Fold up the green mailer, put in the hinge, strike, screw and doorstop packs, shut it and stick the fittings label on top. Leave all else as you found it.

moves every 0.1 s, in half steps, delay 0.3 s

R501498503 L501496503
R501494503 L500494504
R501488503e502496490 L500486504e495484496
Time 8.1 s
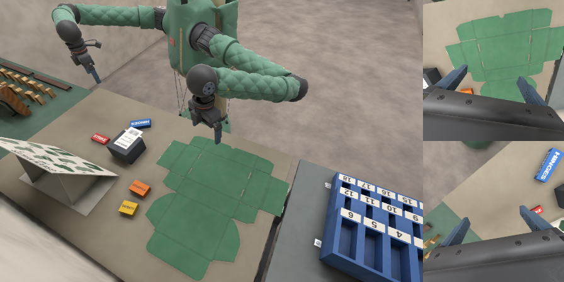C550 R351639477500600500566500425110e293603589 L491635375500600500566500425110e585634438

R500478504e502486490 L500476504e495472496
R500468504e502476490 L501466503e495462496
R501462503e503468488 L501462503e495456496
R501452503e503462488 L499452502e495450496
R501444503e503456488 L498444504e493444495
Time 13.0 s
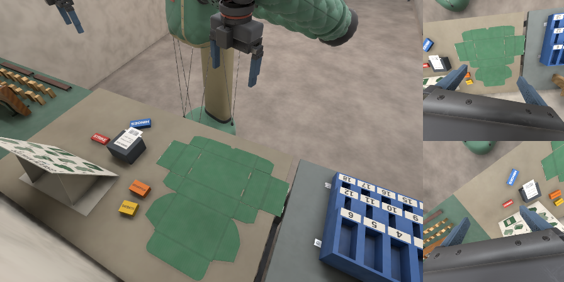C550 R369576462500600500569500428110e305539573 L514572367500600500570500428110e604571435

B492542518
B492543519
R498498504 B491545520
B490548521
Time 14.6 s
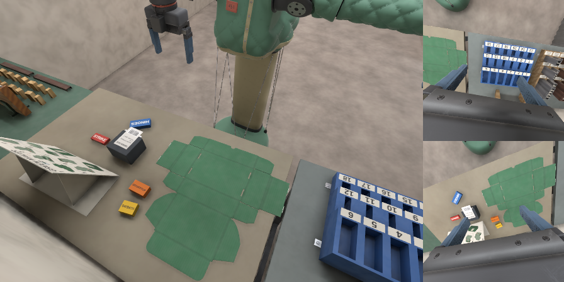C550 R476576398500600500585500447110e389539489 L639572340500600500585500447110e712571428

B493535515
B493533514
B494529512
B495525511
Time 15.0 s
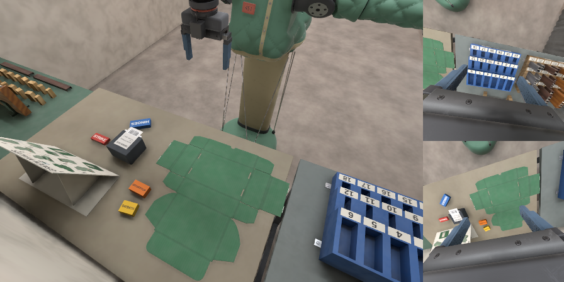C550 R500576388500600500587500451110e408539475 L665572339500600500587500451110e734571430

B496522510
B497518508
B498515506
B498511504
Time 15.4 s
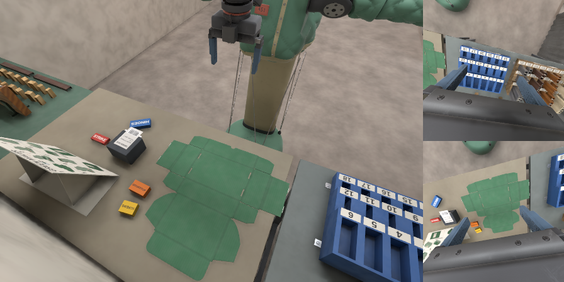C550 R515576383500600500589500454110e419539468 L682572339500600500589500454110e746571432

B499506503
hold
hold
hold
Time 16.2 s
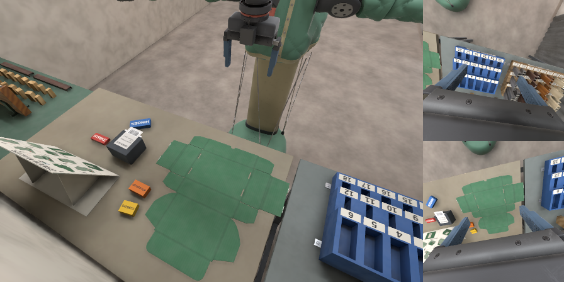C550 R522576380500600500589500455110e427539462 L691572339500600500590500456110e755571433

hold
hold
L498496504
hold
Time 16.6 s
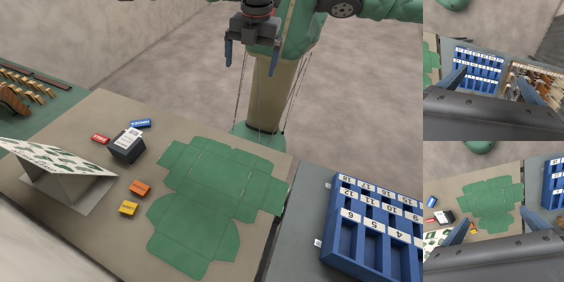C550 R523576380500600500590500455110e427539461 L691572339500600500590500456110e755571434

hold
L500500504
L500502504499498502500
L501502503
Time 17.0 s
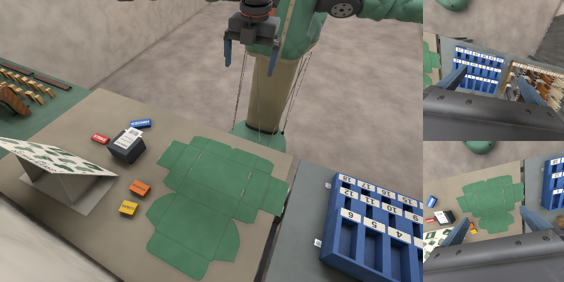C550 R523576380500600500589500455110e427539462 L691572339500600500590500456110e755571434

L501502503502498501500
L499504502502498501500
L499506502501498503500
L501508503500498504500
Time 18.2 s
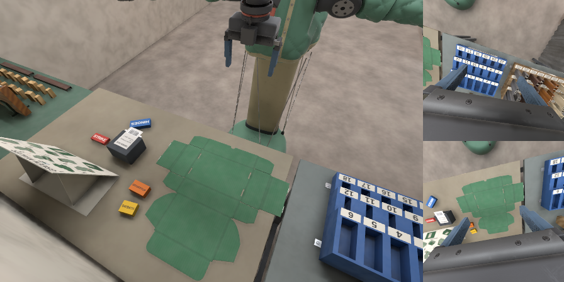C550 R523576380500600500590500455110e427539462 L692579338494600502592506460110e755577435

L496522498502496505500e496512494
L494524498502496505500e496510494
L494526499502496505500e497510497
L492526499501496507500e493510491
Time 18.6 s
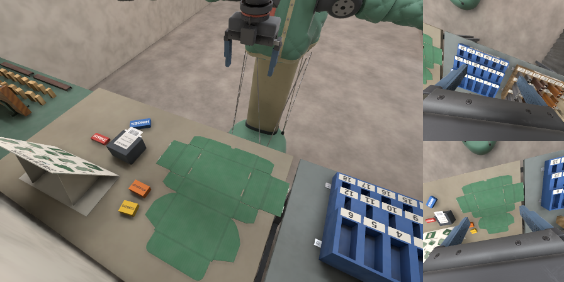C550 R523576380500600500589500455110e427539462 L692585337489599504593511464110e755581435

L490526498503496508500e493512491
L486528498503496508500e493510491
L484530497503496508500e493508491
L480532496503498508500e492510488
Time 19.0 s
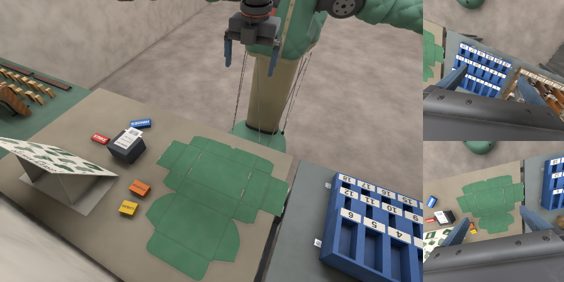C550 R523576380500600500590500455110e427539462 L690591336485599505593516467110e754586435

L477532497503498508500e492508488
L476532496503496508500e489510484
L472532494503496508500e486512481
L467532495503498508500e486514481
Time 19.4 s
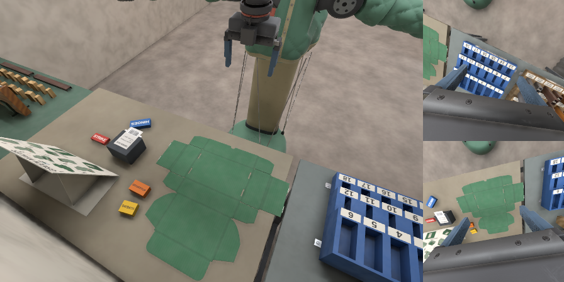C550 R523576380500600500589500455110e427539462 L687598334479598507593522469110e753591434

L465530496505498509500e486512481
L463532495505498509500e486510481
L459530493503498508500e484512478
L455530493503500508500e480518476
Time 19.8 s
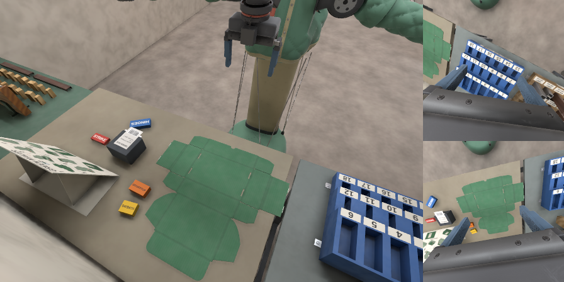C550 R523576380500600500590500455110e427539462 L680607332472596511592529473110e749599431

L450530494504500511500e477520473
L449526493505500509500e474520469
L444526493503500508500e471524468
L440524492503500508500e469524467
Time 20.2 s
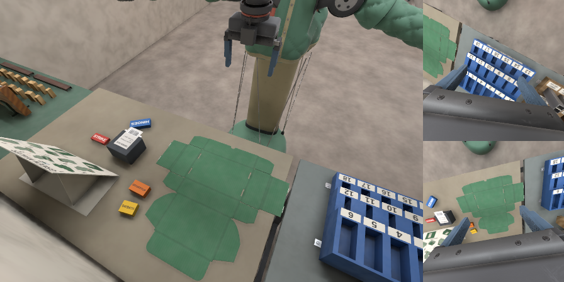C550 R523576380500600500589500455110e427539462 L671614330467594513590535474110e747603429

L437524494503500508500e464528462
L435520494503500508500e462528462
L431518494504502506500e457528457
L429516493504502506500e456526457
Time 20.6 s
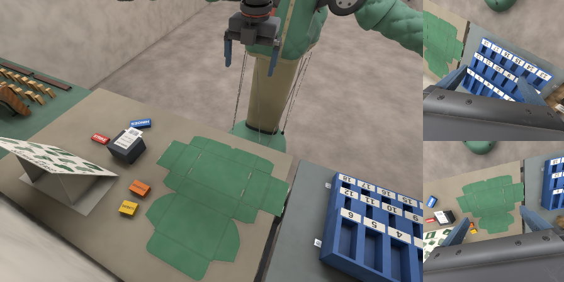C550 R523576380500600500589500455110e427539462 L659620327462591516588541475110e742606424

L426516494504502506500e455526458
L425514496504502506500e453524458
L423512497502504505500e450522454
L419510495502504505500e448520453
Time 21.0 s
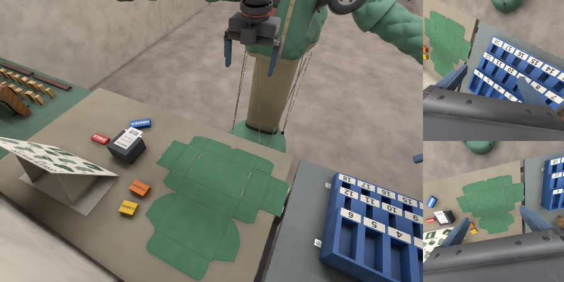C550 R523576380500600500590500455110e427539462 L642626325458588520585546476110e734611415

L417508496502504505500e446516453
L416506498503502503500e445512452
L418504499503502503500e445508452
L415504500501504503500e441506450
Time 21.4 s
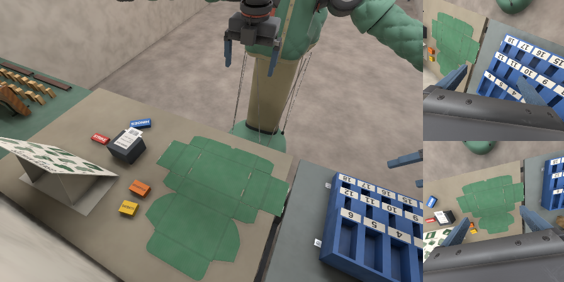C550 R523576380500600500589500455110e427539462 L627628323455586523583550475110e728613409

L417502501502504501500e440504452
L416500503502504501500e438500451
L416498503500504500500e440494452
L417496505498504499500e440490452
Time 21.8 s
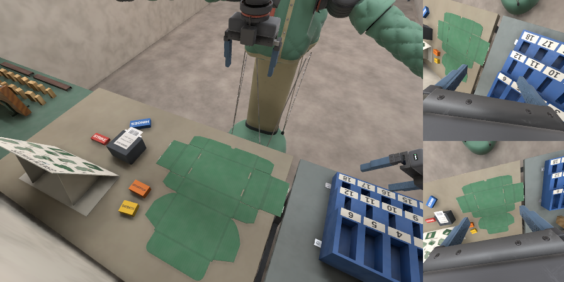C550 R523576380500600500590500455110e427539461 L608630322455585526581552473110e718613400

L419494506499504497500e439490454
L422492508499504497500e439484454
L425490507499504497500e440480457
L427490507499504497500e441480459
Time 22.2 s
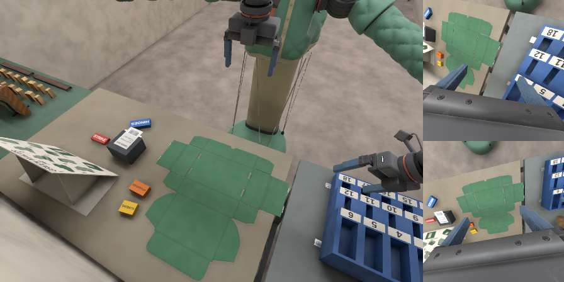C550 R523576380500600500590500455110e427539461 L588631323457586529581551471110e706609389

L431490507497504497500e443474460
L433488508497504497500e442474462
L438486508498502495500e443472464
L440488509496502494500e445472467
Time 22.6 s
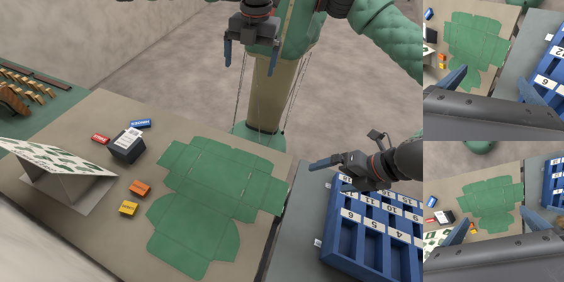C550 R523576380500600500590500455110e428539461 L572630324460587529581548467110e696603381

L444486508494504493500e446466468
L446486509496504494500e446466470
L449486506496502494500e447466472
L454488506494502493500e448460473
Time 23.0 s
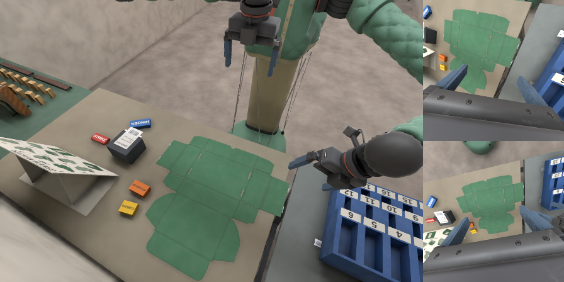C550 R523576380500600500590500455110e428539461 L559628325465589528583544464110e687596374

L456488505494502493500e451462477
L458488506494502493500e450464478
L463490506492502492500e452466481
L466490503492502492500e453462482
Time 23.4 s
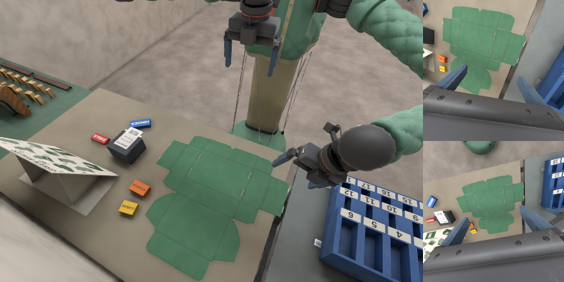C550 R523576380500600500590500455110e428539461 L550626325469592526584539462110e680589370

L469490502492500492500e453460482
L473492501492500492500e456464485
L476490500492502492500e455466487
L476490500494502493500e453468488
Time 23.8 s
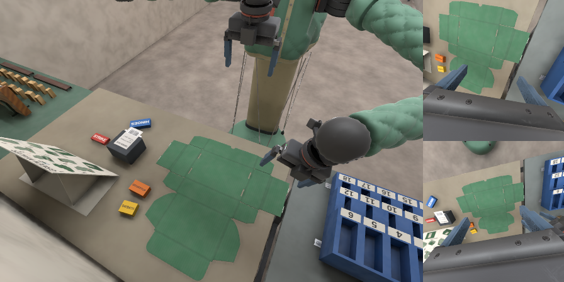C550 R523576380500600500590500455110e428539461 L542625325475594522585533459110e673579367

Re507510490 L478492499492500492500e455470487
L483492499492500492500e461468490
Re505514493 L486492498494502493500e460472491
L486486496493500495500e464470493
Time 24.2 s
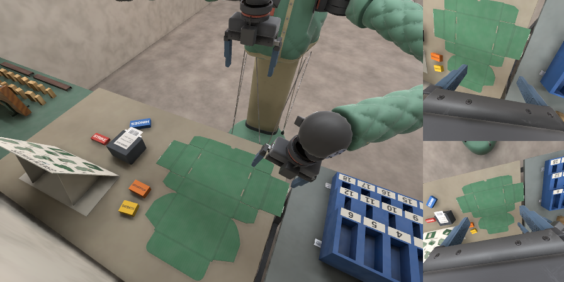C550 R523576380500600500590500455110e428538461 L537623325480596518587526457110e666570364

Re504514491 L491492496492500494500e465476496
L491490496492500494500e461472494
L493494497494500493500e465484496
L493488495495500496500e465478496
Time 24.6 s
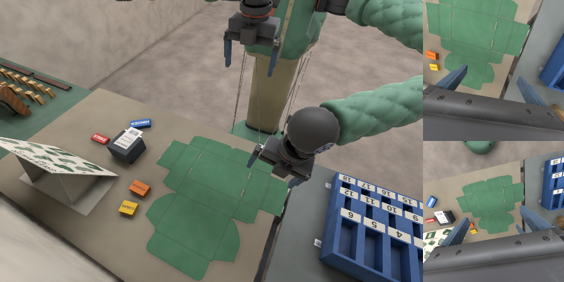C550 R523576380500600500590500455110e428538461 L534622323486598512588518455110e661560363

L494492498495500496500e469486495
L494490498495500496500e471490496
L496492498495500496500e469486497
L499494497495500496500e475492498
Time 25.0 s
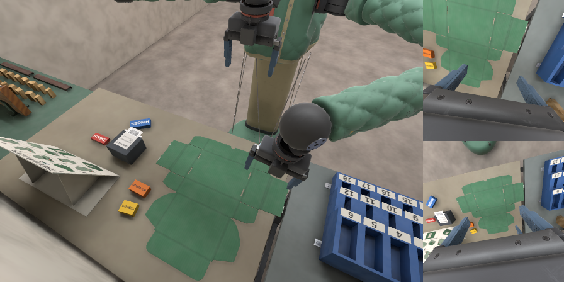C550 R523576380500600500589500455110e428539461 L533621322489599508588514455110e658555363

L497490497e473492497
L498492499496498498500
L500496500
L498492499498500499500
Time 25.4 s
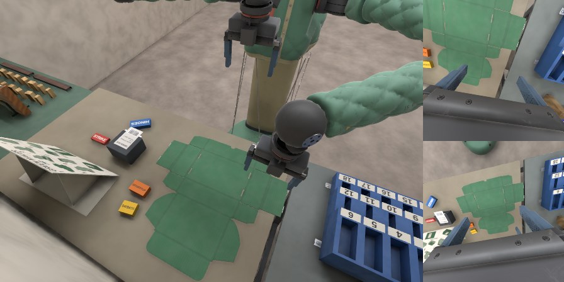C550 R523576380500600500590500455110e428539461 L532620321492600505588510454110e656551363

hold
hold
hold
hold
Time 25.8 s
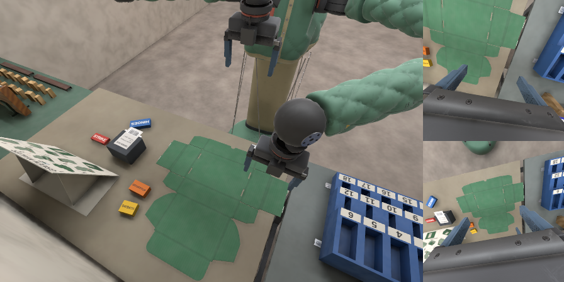C550 R523576380500600500590500455110e428539461 L532620320493600504589508455110e655549363

hold
L499494506
L499492506
hold
L498496504
hold
R498498504500500500460 L498498504498500499460
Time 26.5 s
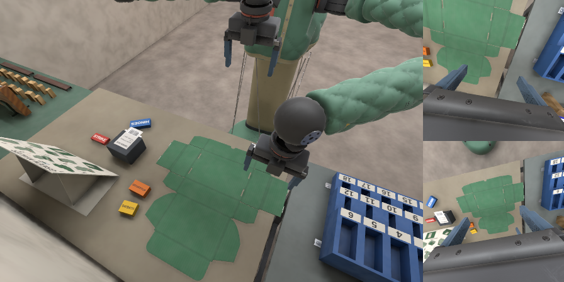C550 R523576380500600500590500455110e428539461 L532619320493600504589508455110e655548363

R491526500499500497460 L498514504498500499460
R479566498497500492460 L498536504500500500460e476520494
R470590494494500489460 L498550504501500498460
R466594492493500491460 L499552502501500498460
R469594495493500491471e473566521 L498554504500500500500
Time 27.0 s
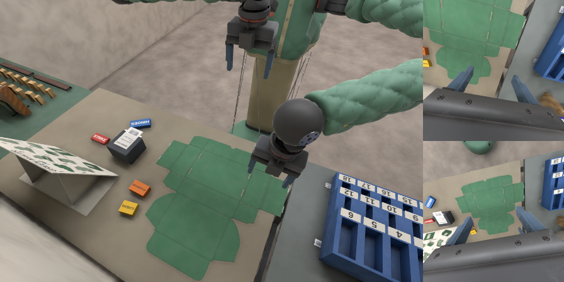C550 R522581380501600500589499455085e427541461 L532622320493600503589508455073e654549363

R472594494494500489500 L503554503
R472590494494500489500 L503550503
R472592494495502491500 L501552503
R470594494495502491500 L499552502e472532494
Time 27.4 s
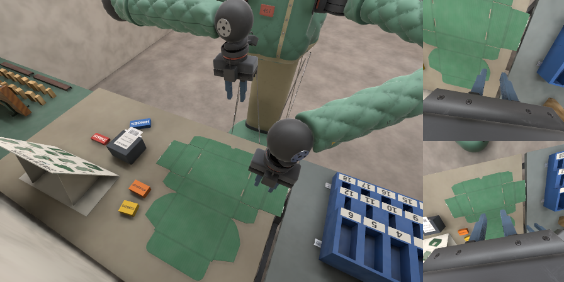C550 R515602378509599495589490456031e420555467 L532634320493600504589508455030e653554363

R468594493494500489500 L499554502
R470590494494500489500 L498552504
R469592495493500491500 L500552504
R470590494493500491500 L501550503
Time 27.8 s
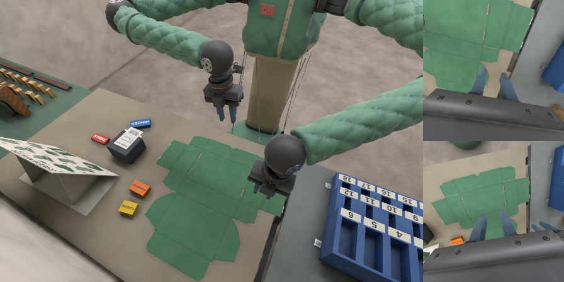C550 R509623375517598492588482456031e415569473 L532646320493600504589508455030e652559362

R470592494495500491500e496560520 L501550503e471534496
R472592494495500491500e499558517 L501552503e469532497
R473592492493500491500e501560518 L499552502
R471594492494502489500 L501554503
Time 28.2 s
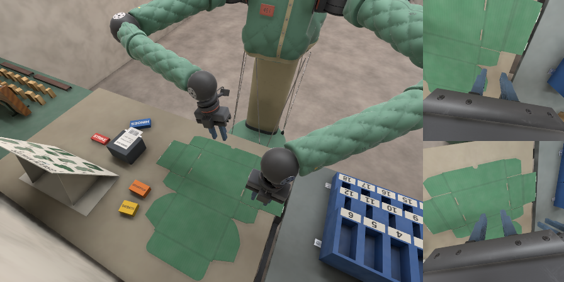C550 R501646373525596488586472457031e411585481 L532660320493600504589508455030e650567361

R468590493494502489500 L501552503
R479562498 L502534501
R491526500 L501514503
R502498501498500499500
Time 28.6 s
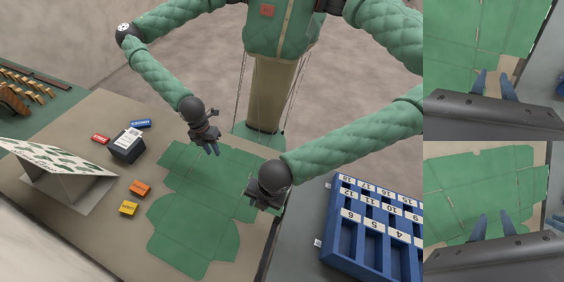C550 R495667371533593484583464457031e410597487 L532672320493600504589508455030e648573361

hold
hold
L499496502
hold
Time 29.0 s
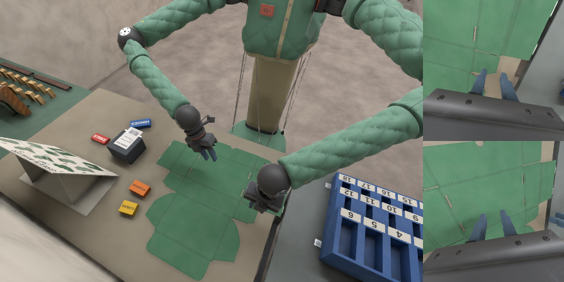C550 R494670371534593483582462458031e410599488 L532674320493600504589508455030e648574361

hold
hold
hold
hold
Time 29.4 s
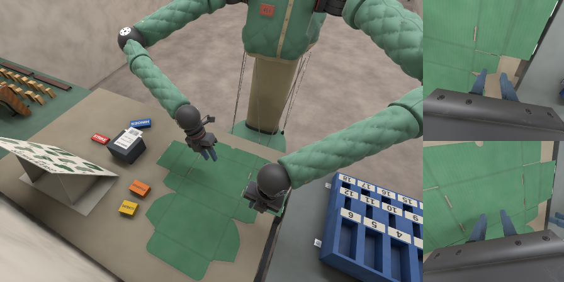C550 R494670371534593483582462458031e410599488 L532674320493600504589508455030e648574361

R501494503 L502496501
R503494503
L502496501
R501496503
hold
R499502502 L501502503
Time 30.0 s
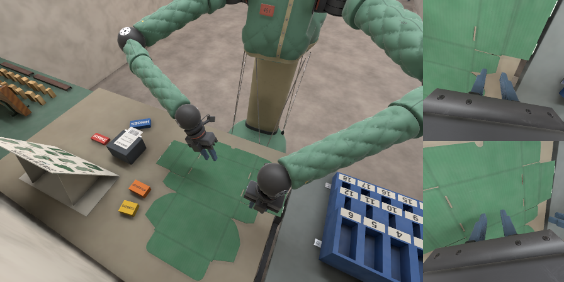C550 R494670371534593483582462458031e410599488 L532674320493600504589508455030e648574361

R501530503 L501526503
R502560501 L499552502e465536500
R502576501 L499564502
R502572501 L499562502
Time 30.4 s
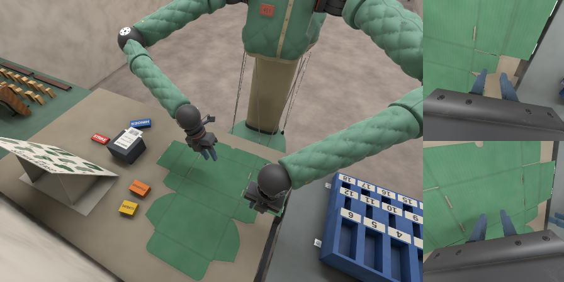C550 R494671371534593483582462458031e410599488 L532675320493600504589508455030e648574361

R501554503 L501550503
R501532503 L501532503
R501518503 L501512503
R501516503
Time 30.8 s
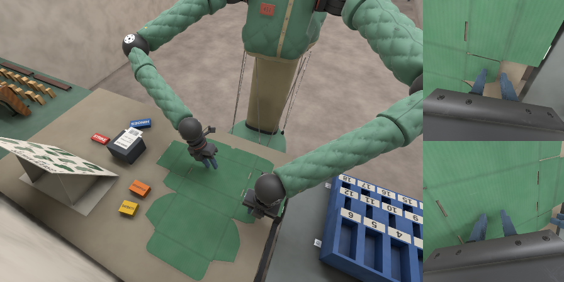C550 R494687371534593483582462458031e413606487 L532689320493600504589508455030e645581362

hold
hold
hold
hold
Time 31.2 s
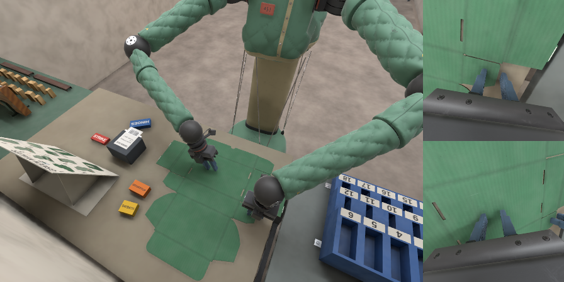C550 R494689371533593482583462458030e414608487 L532691320493600503589508455030e643583362

hold
L492502508
L486500511
L487498510
hold
L496494505
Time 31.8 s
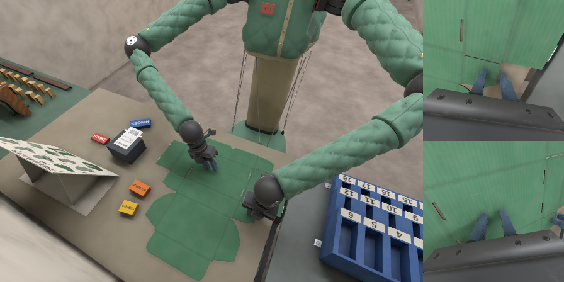C550 R494689371533593483583463458030e414608487 L532691320494600503589507455030e643583362

L496490505e487500499
Re506510492 L496482505
L493474506
L491468507
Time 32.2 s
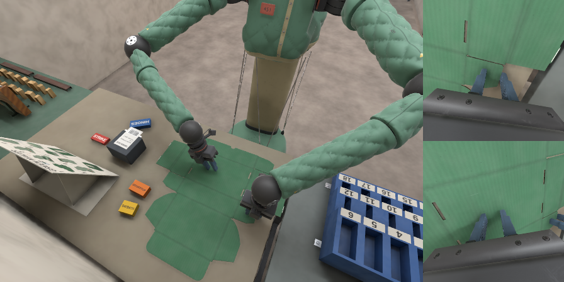C550 R494689371533593483583463458030e414608487 L531691321494600503589507455031e642583362

L490468509
L487468510
L486470511
L495492507
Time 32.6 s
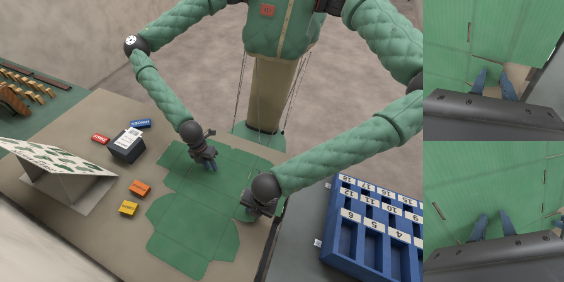C550 R494689371533593483583463458030e414608486 L530687321494600503589507455031e642580361

L506518501503500503500
R503514503 L515534496508500517500
L518536495514500528500
L509522500518500534500e540560513
